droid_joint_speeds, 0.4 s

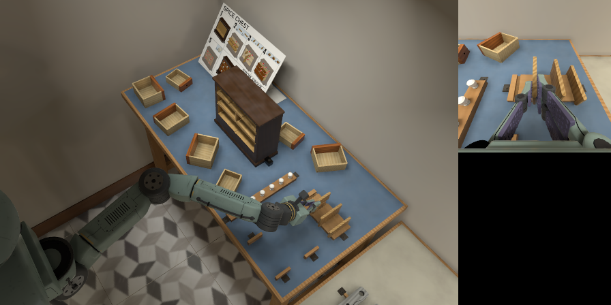R joints -17 98 96 74 -47 -60 107, 1008 -213 81, 82 0 -57, 0 -100 0, 7. Torso joints 597. Base. Camera 386 -595 1339, 34 47 -82, 81 -58 0

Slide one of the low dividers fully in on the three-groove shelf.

[-0.50, 0.21, -0.21, 0.80, -0.11, -0.30, -0.14, 1.00, 0.000, 0.000, 0.000, 0.000]
